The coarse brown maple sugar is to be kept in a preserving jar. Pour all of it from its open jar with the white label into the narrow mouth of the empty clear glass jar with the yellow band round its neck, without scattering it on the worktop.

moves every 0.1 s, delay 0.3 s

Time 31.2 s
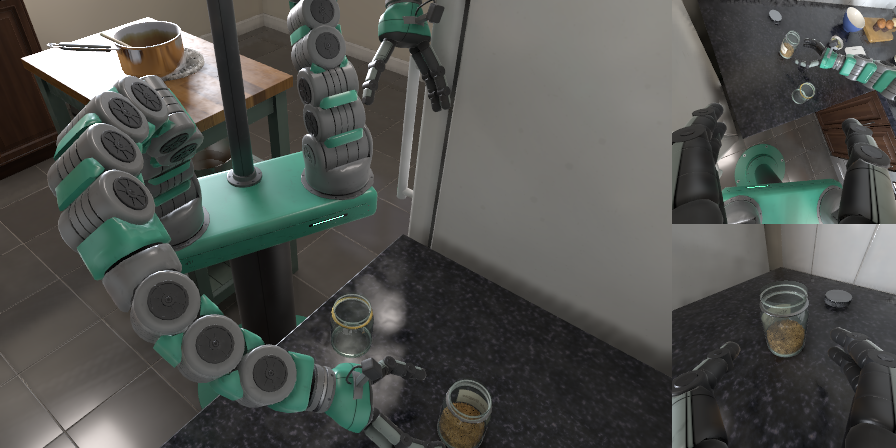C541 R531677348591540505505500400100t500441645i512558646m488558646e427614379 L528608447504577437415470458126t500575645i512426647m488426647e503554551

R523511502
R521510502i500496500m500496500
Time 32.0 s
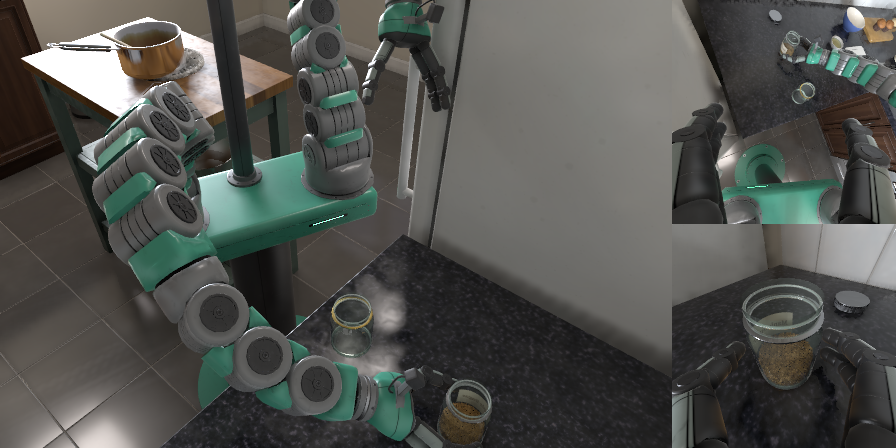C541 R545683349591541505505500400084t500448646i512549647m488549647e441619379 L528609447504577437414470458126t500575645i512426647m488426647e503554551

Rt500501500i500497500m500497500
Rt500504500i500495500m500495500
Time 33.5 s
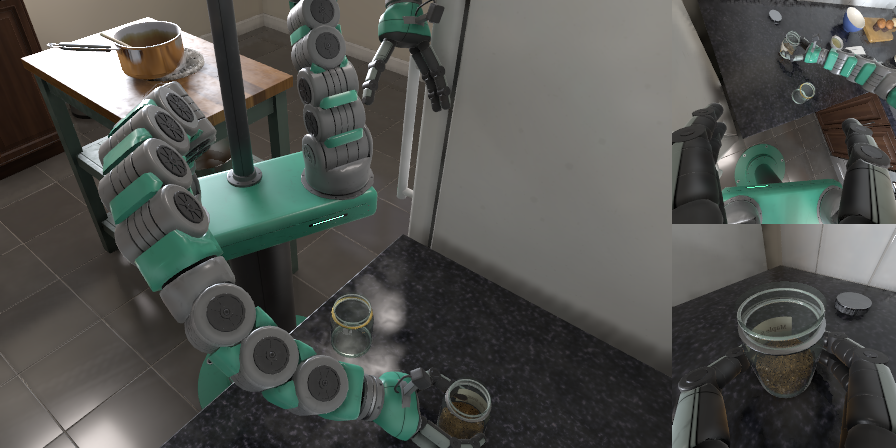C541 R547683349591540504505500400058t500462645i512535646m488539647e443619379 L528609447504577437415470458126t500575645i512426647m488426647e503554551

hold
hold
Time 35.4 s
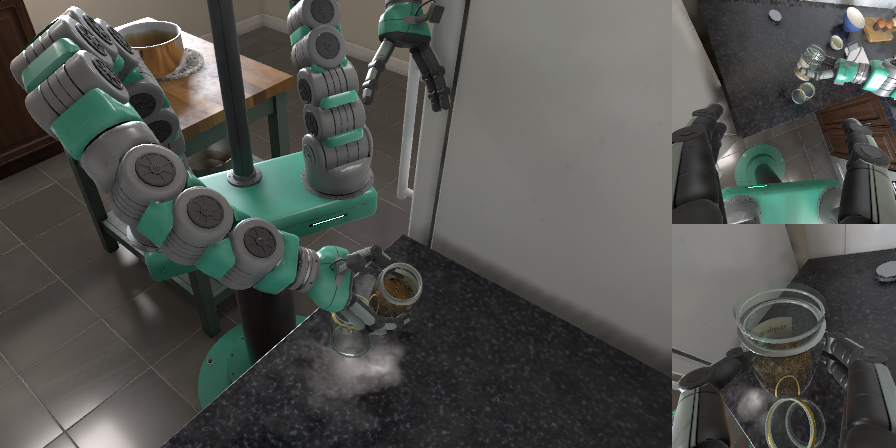C541 R521654384586549515494538408057t500462645i512534646m488538646e418583402 L528609447504577437414470458126t500575645i512426647m488426647e503554551

R480502528519501505500
R483505524519500505500
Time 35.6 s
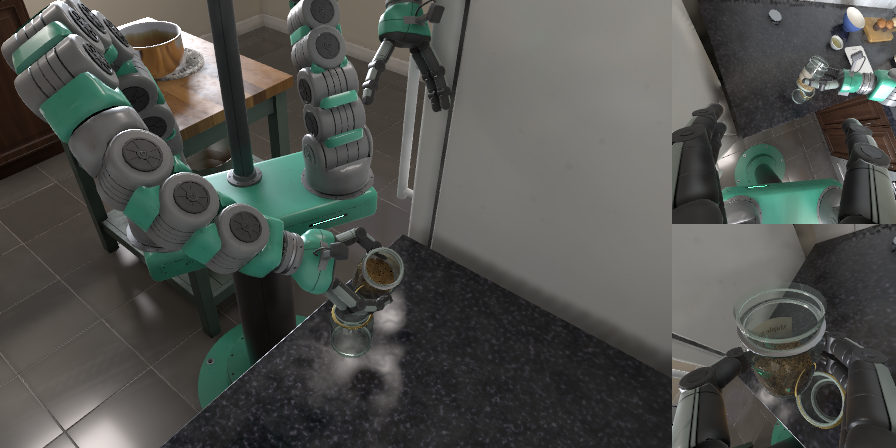C541 R515653392585549519492549413057t500462645i512534646m488538646e414580406 L528609447504577437414470458126t500575645i512426647m488426647e503554551

R486506520519500504500e504500498
R490508516519499504500
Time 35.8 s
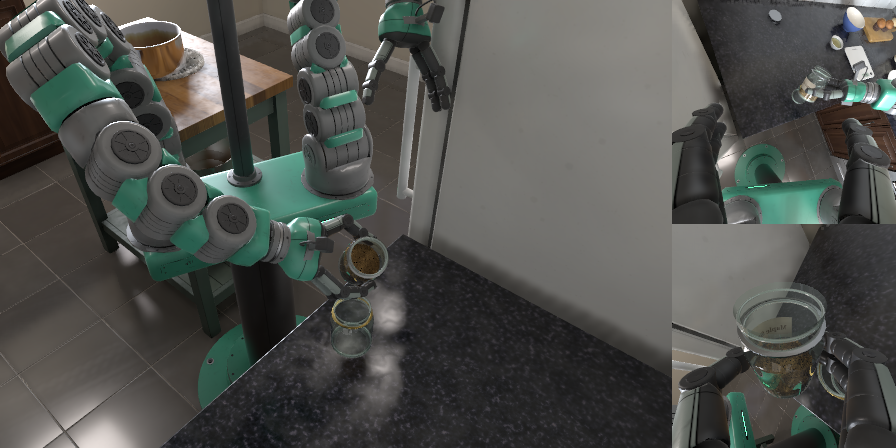C541 R511653397584549523490556418057t500462645i512534646m488538646e411579409 L528609447504577437415470458126t500575645i512426647m488426647e503554551

R493509510517499504500
R497508506513499503500
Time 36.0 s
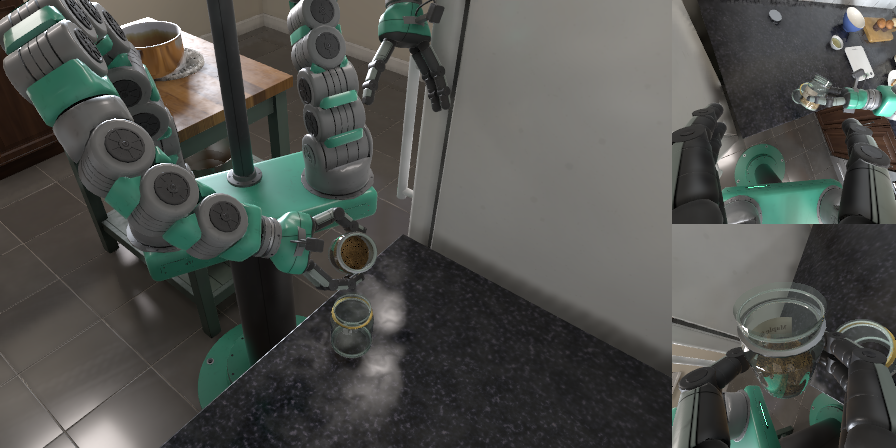C541 R507654403583549528486566426057t500462645i512534646m488538646e410578410 L528609447504577437415470458126t500575645i512426647m488426647e503554551

R498506502509500502500
hold
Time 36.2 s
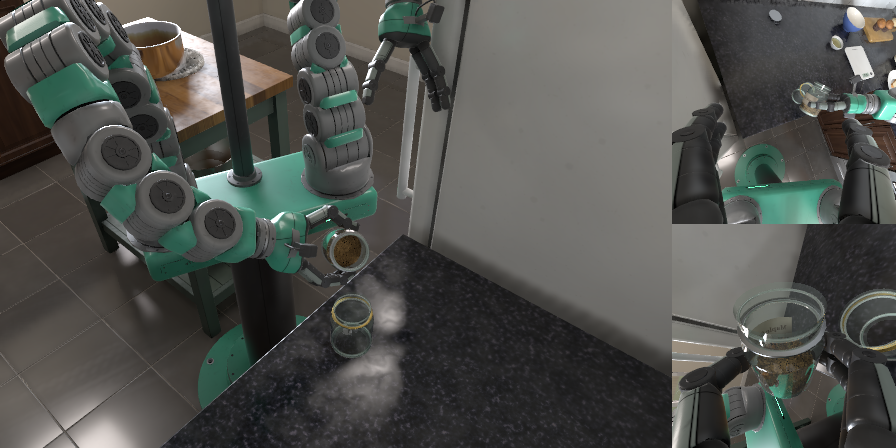C541 R504656408581546536484577438057t500462645i512534646m488538646e411579410 L528609447504577437415470458126t500575645i512426647m488426647e503554551

R500500501502500500500
hold
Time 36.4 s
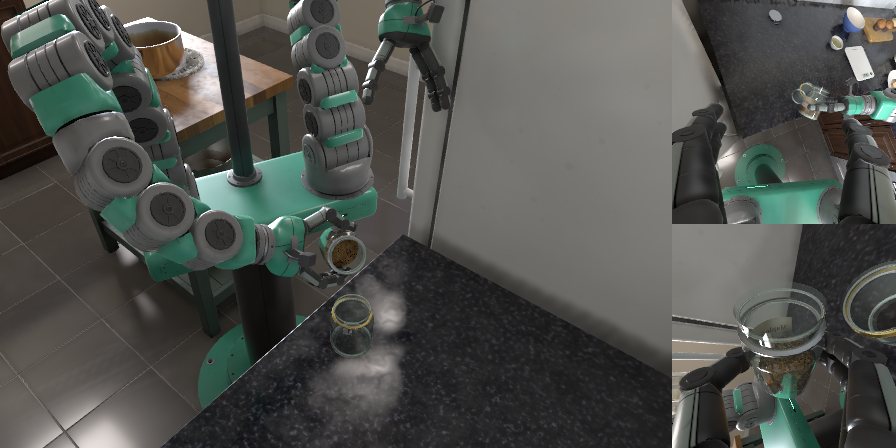C541 R503658409580545541482582446057t500462645i512534646m488538646e413580407 L528609447504577437415470458126t500575645i512426647m488426647e503554551

hold
hold
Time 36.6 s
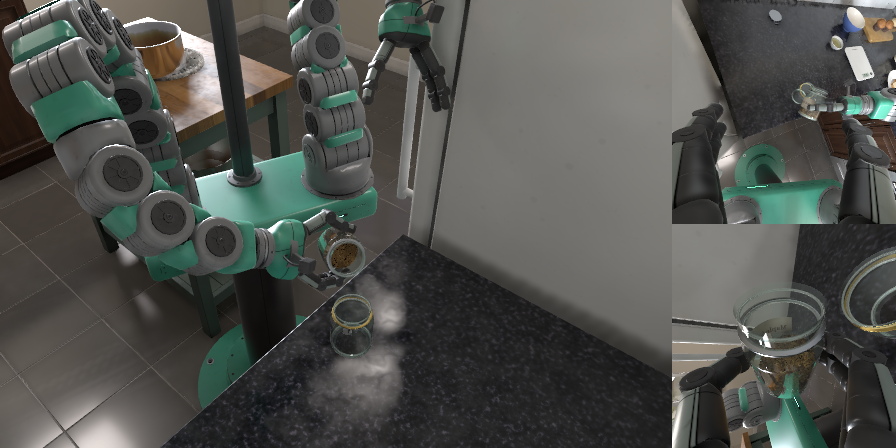C541 R502658409579544542481584449057t500462645i512534646m488538646e413581406 L528609447504577437415470458126t500575645i512426647m488426647e503554551

hold
hold
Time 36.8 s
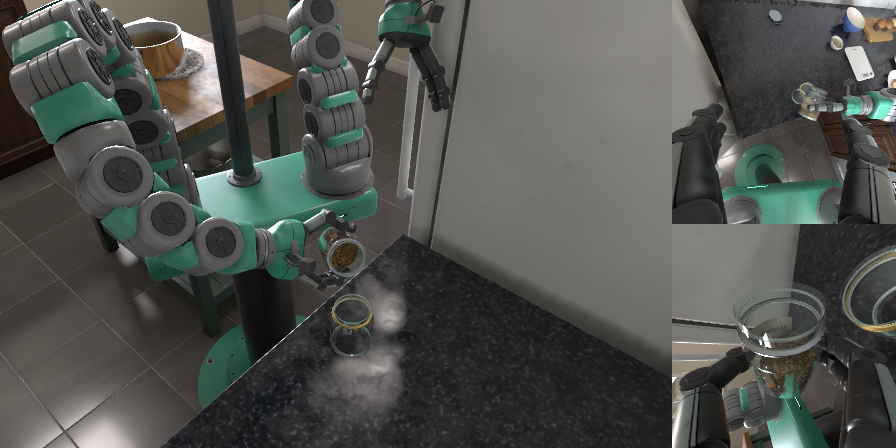C541 R503658409580543543481584450057t500462645i512534646m488538646e413581406 L528609447504577437414470458126t500575645i512426647m488426647e503554551

hold
hold
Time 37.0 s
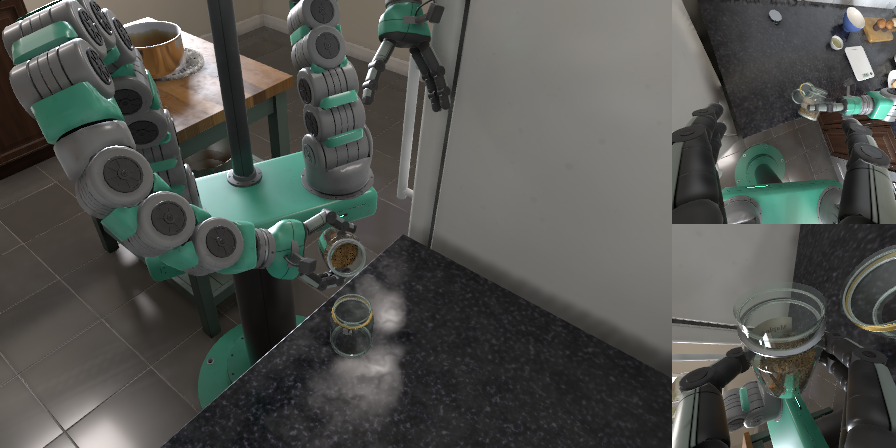C541 R503658409580543543481584450057t500462645i512534646m488538646e413581406 L528609447504577437414470458126t500575645i512426647m488426647e503554551

hold
hold
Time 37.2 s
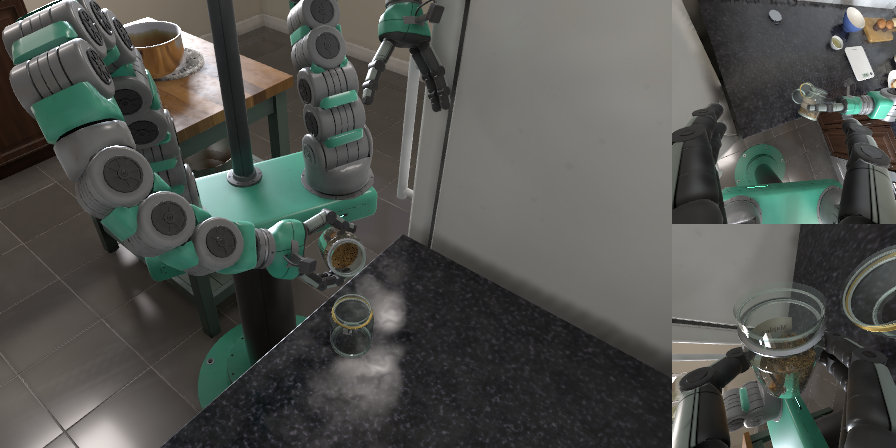C541 R503658409580543543481584450057t500462645i512534646m488538646e413581406 L528609447504577437414470458126t500575645i512426647m488426647e503554551

hold
hold
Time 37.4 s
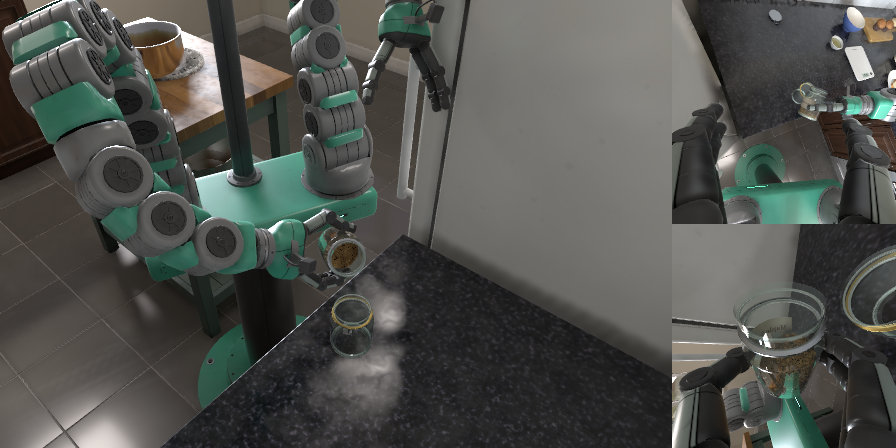C541 R503658409580543543481584450057t500462645i512534646m488538646e413581406 L528609447504577437414470458126t500575645i512426647m488426647e503554551

hold
hold
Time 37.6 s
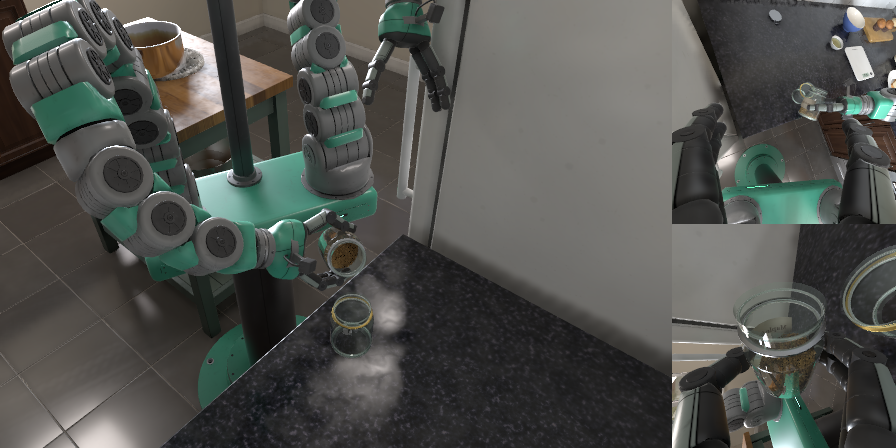C541 R503658409580543543481584449057t500462645i512534646m488538646e413581406 L528609447504577437414470458126t500575645i512426647m488426647e503554551

hold
hold
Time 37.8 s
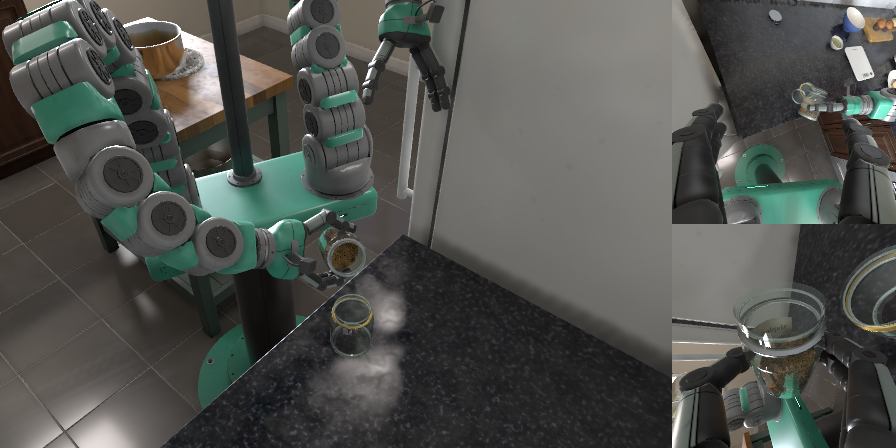C541 R503658409580543543481584449057t500462645i512534646m488538646e413581406 L528609447504577437414470458126t500575645i512426647m488426647e503554551

hold
hold
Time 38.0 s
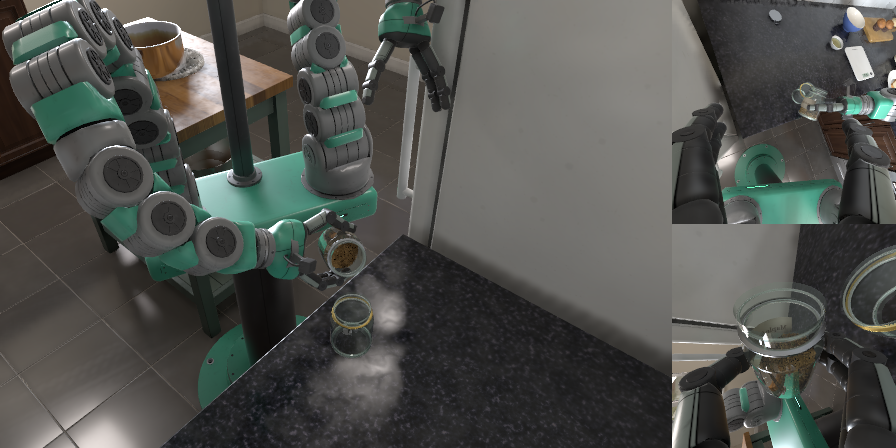C541 R503658409580543543481584449057t500462645i512534646m488538646e413581406 L528609447504577437414470458126t500575645i512426647m488426647e503554551

hold
hold
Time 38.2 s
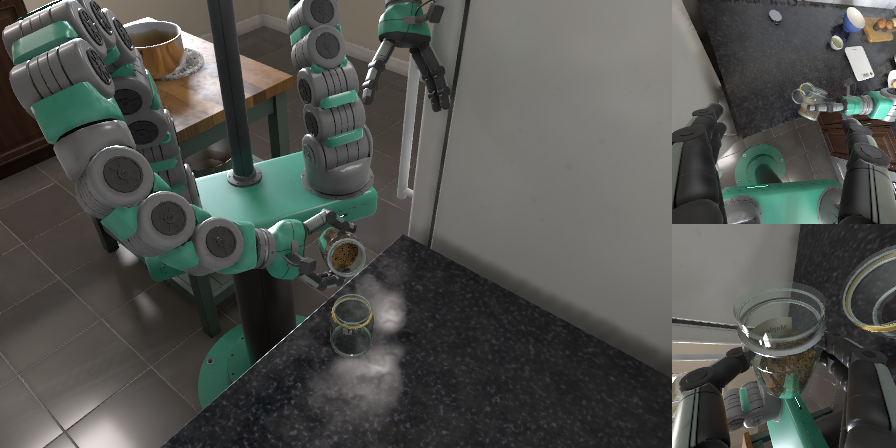C541 R503658409580543543481584449057t500462645i512534646m488538646e413581406 L528609447504577437414470458126t500575645i512426647m488426647e503554551

hold
hold
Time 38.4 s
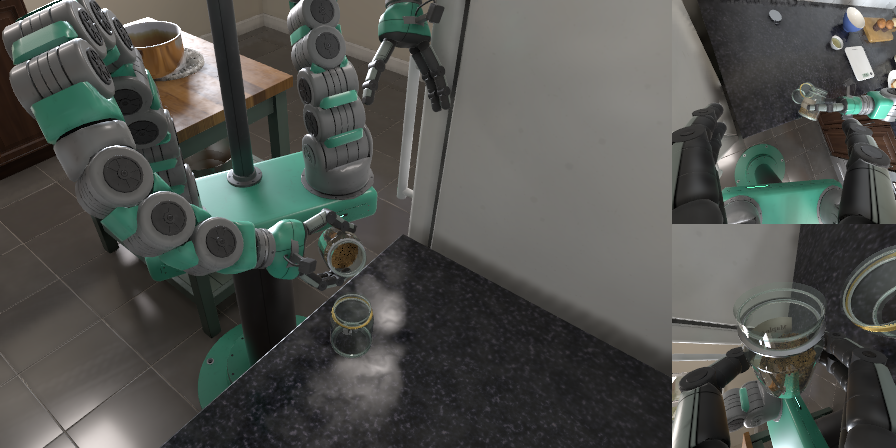C541 R503658409580543543481584449057t500462645i512534646m488538646e413581406 L528609447504577437414470458126t500575645i512426647m488426647e503554551

hold
hold
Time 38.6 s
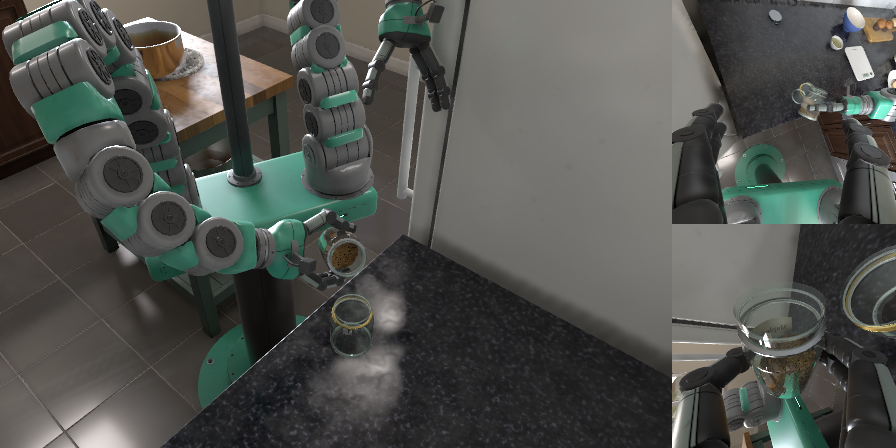C541 R503658409580543543481584449057t500462645i512534646m488538646e413581406 L528609447504577437414470458126t500575645i512426647m488426647e503554551

hold
hold
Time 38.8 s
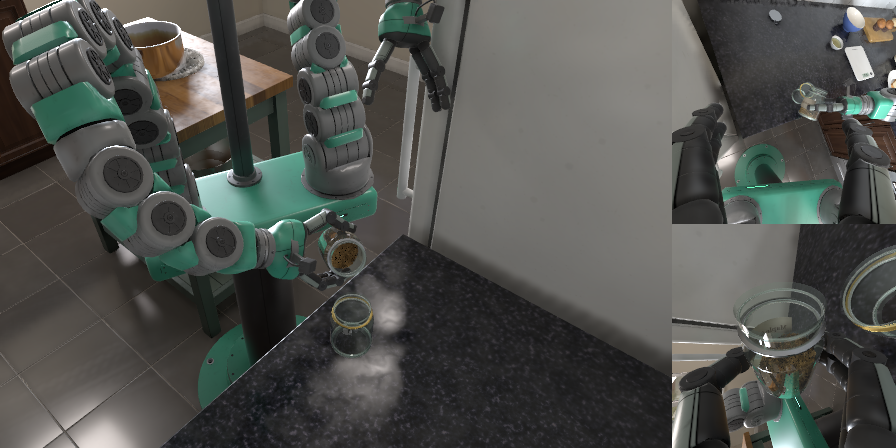C541 R503658409580543543481584449057t500462645i512534646m488538646e413581406 L528609447504577437414470458126t500575645i512426647m488426647e503554551

hold
hold
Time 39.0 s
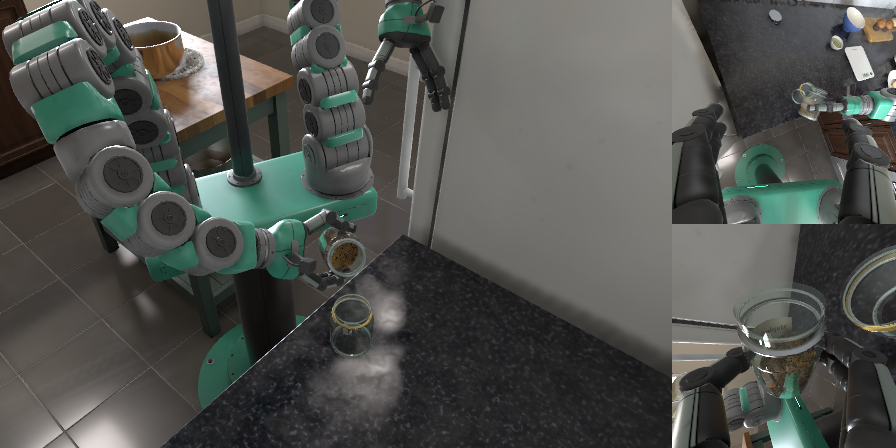C541 R503658409580543543481584449057t500462645i512534646m488538646e413581406 L528609447504577437414470458126t500575645i512426647m488426647e503554551

hold
R500500499503500500500
